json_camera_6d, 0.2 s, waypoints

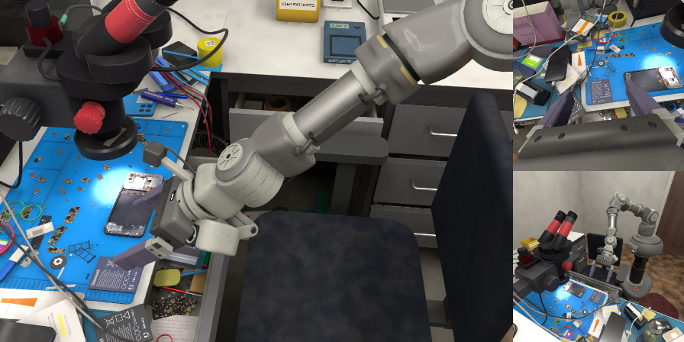R -180 91 768, -77 40 50, 10 -71 70, 94. Camera 727, 0 -71 -71
{"arm": {"position": [-0.180, 0.091, 0.768], "rotation": [-0.635, -0.587, -0.503, 0.096, -0.705, 0.702], "gripper": 0.094}}

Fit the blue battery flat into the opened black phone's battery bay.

{"arm": {"position": [-0.180, 0.111, 0.787], "rotation": [-0.634, -0.586, -0.504, 0.094, -0.706, 0.702], "gripper": 0.094}}
